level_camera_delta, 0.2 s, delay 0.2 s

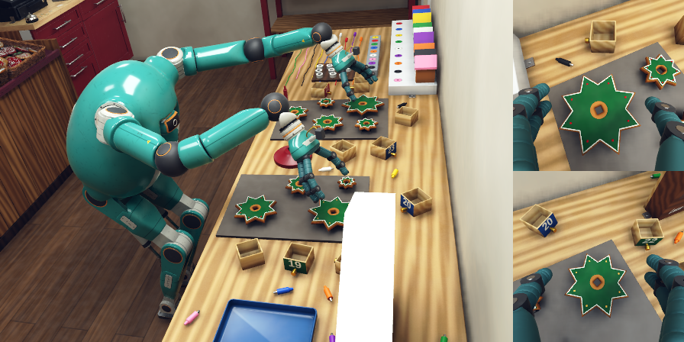R 84 740 1011, 49 75 -43, -60 -6 -80, 115, tips 0 -66 146, 12 66 147, -12 66 147. L 264 772 1585, 51 78 -36, -63 6 -77, 117, tips 0 67 147, 12 -67 147, -12 -67 147. Base. Camera 866, -8 56 83, 99 14 0

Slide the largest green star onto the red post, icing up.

R501539501500500500483t500512502i500491501m500490501 L500529501500500500502t500501499i500500499m500500499 B500500500
